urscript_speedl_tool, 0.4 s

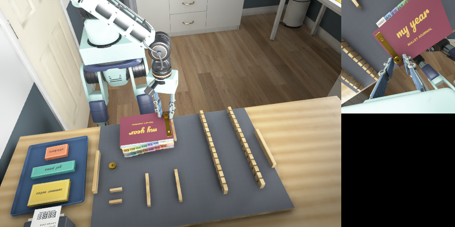R -50 641 625, 0 100 0, -97 0 24, 32. Base. Camera 745, -3 72 69, 100 5 0

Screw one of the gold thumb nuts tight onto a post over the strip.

speedl(in_tool([0.000, -0.001, 0.001, 0.01, 0.00, -2.21]), a=5)
rq_move(197)
set_base([0.000, 0.000, 0.000])
